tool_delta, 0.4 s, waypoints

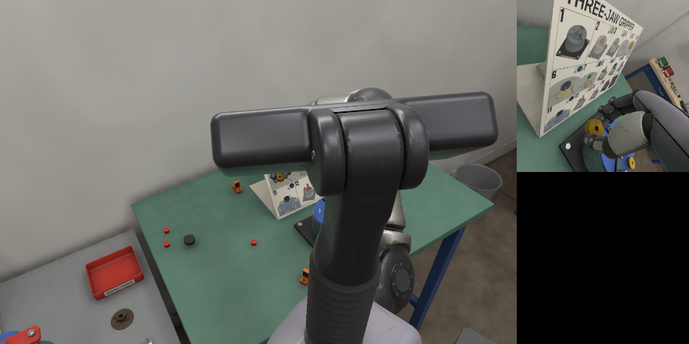R 24 674 784, 1 100 -1, 73 0 68, 18, tips 13 23 104, 20 55 105, 4 54 105, -8 36 47. Base. Camera 1721, -3 64 77, 100 5 0

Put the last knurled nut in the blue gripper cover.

R500500500500500500485t500517495i499493498m500490496r500499501 B490538381
